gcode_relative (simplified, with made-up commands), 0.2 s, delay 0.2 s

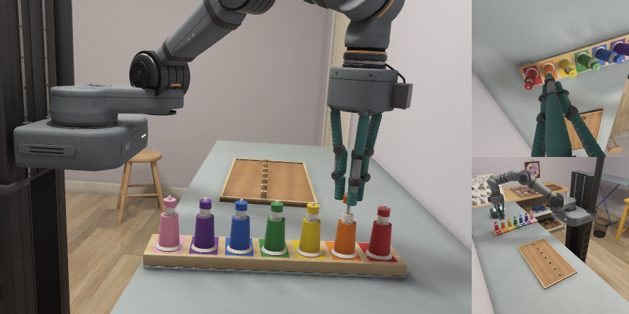R 584 -233 130, 0 0 -100, -86 -50 0, 18. Base. Camera 431 -924 335, -5 97 -22, 100 6 5

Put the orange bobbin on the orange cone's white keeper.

G91 G1 X0.2 Y0.4 Z-6.3 A0.0 B0.0 C0.0 S13.0
